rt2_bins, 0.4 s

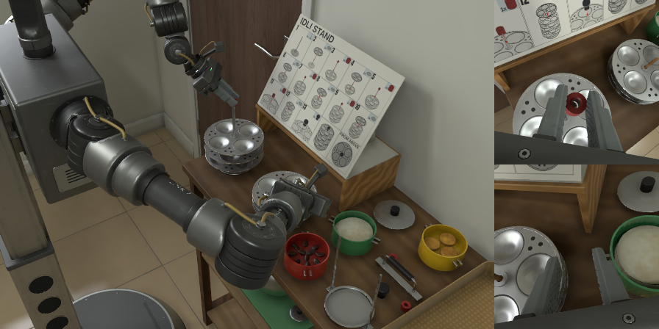R 564 -363 976, 70 31 -64, 41 -91 0, 34. L 519 -5 1095, 55 -44 -71, -62 -78 0, 21. Base. Camera -102 -1129 1962, 38 65 -65, 86 -51 0

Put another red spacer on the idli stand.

0 128 128 128 128 128 128 176 128 128 73 128 128 128 255 128 128 128
